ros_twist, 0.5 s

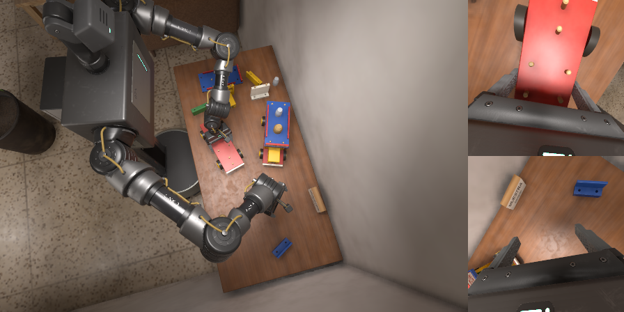R 596 -396 195, 36 -17 -92, -52 -85 -4, 110. L 368 -79 44, 14 -27 -95, -91 -42 -1, 100. Camera 402 -460 1310, 2 24 -97, 100 -7 0

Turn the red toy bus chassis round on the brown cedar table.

right_twist: {linear: {x: 0.002, y: -0.244, z: -0.140}, angular: {x: -0.14, y: -0.10, z: -0.50}}
right_gripper: {position: 0.110}
left_twist: {linear: {x: 0.000, y: 0.000, z: -0.008}, angular: {x: 0.01, y: 0.01, z: 0.00}}
left_gripper: {position: 0.090}
